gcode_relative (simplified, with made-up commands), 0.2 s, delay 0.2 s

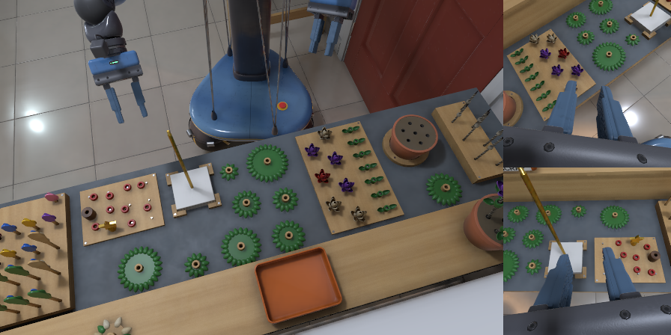R 624 -225 240, 72 25 -64, 41 -91 11, 39. L 438 188 240, 70 -19 -69, -45 -87 -22, 28. Base. Camera 1058 53 883, -44 -3 -90, -2 100 -2

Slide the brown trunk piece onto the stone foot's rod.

T1 G91 G1 X0.6 Y-0.1 Z-2.1 A0.9 B0.1 C-0.8 S39.0
T2 G91 G1 X-2.9 Y5.6 Z-8.9 A-4.5 B-1.3 C4.6 S28.0
